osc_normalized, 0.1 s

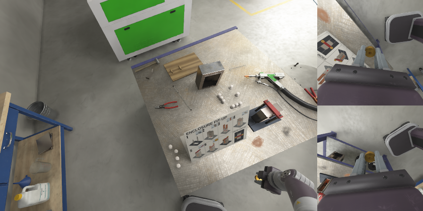R 335 -418 217, 0 0 -100, -92 40 0, 29. L 462 -125 217, 0 0 -100, -95 32 0, 29. Base. Camera 435 272 1014, 41 18 -89, 16 -98 -13

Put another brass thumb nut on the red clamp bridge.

[0.000, 0.000, 0.000, 0.000, 0.000, 0.000, 1.00, 0.000, 0.000, 0.000, 0.000, 0.000, 0.000, 1.00, 0.075, -0.172, 0.057]
